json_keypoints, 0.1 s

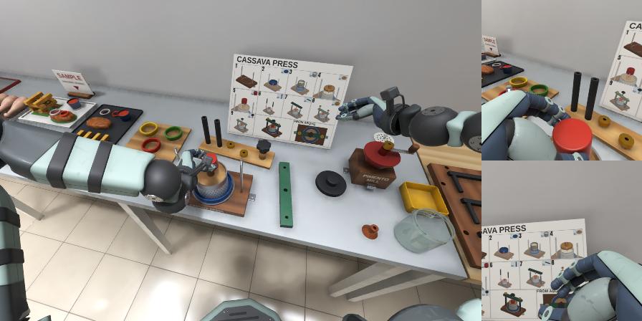R 547 -315 264, 47 66 -58, 81 -59 -1, 21, tips 13 23 104, 18 56 105, 4 55 105, -11 56 102. L 511 49 151, 46 -62 -63, -81 -59 -1, 37, tips 13 -14 104, 19 -64 106, 5 -63 105, -8 -37 47. Base. Head -5 50. Camera 131 -9 605, 63 -6 -77, -9 -100 0
{"right": {"points": [490.1, -394.2, 333.9, 530.5, -303.0, 264.2, 563.3, -326.8, 263.8], "thumb": [13.0, 22.6, 104.0], "index": [17.7, 56.0, 105.1], "middle": [3.8, 55.4, 105.0], "ring": [-10.7, 56.1, 102.4]}, "left": {"points": [455.8, 124.0, 226.3, 488.5, 32.2, 150.7, 534.4, 65.8, 151.1], "thumb": [12.7, -14.5, 104.2], "index": [19.4, -64.5, 105.6], "middle": [5.3, -63.5, 105.3], "ring": [-8.4, -36.6, 46.6]}, "base": [0.0, 0.0, 0.000], "head": [-0.093, 0.877]}

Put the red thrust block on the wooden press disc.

{"right": {"points": [490.1, -394.2, 333.9, 530.5, -303.1, 264.2, 563.2, -326.8, 263.8], "thumb": [13.0, 22.7, 104.0], "middle": [4.0, 55.7, 104.5], "ring": [-10.7, 56.3, 102.4]}, "left": {"points": [454.9, 123.8, 226.6, 493.7, 36.8, 150.7, 527.5, 61.6, 151.1], "thumb": [14.9, -32.2, 100.3], "index": [18.6, -55.4, 104.2], "middle": [5.3, -54.9, 103.2]}, "base": [0.0, 0.1, 0.000], "head": [-0.090, 0.876]}
